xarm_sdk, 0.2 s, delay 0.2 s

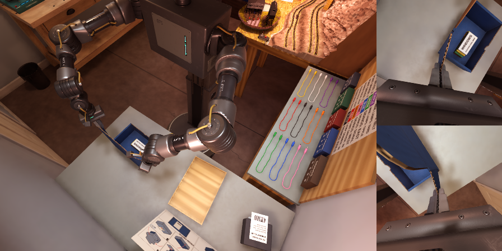R 585 -159 192, 3 11 -99, 94 -35 -1, 2. L 581 168 175, 13 -36 -92, -93 -36 1, 2. Base. Camera 663 536 1088, -36 -32 -88, -63 78 -3
right.set_servo_cartesian([584.7, -159.2, 191.5, -179.4, -6.7, 69.7])
right.set_gripper_position(16)
left.set_servo_cartesian([580.6, 168.0, 175.2, 179.6, -22.5, -68.6])
left.set_gripper_position(19)
base.move(0.0, 0.0, 0.0)

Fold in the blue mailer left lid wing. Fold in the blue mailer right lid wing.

right.set_servo_cartesian([556.8, -135.0, 191.8, -179.3, -6.4, 30.5])
right.set_gripper_position(3)
left.set_servo_cartesian([548.5, 139.3, 175.1, 179.5, -22.2, -29.8])
left.set_gripper_position(0)
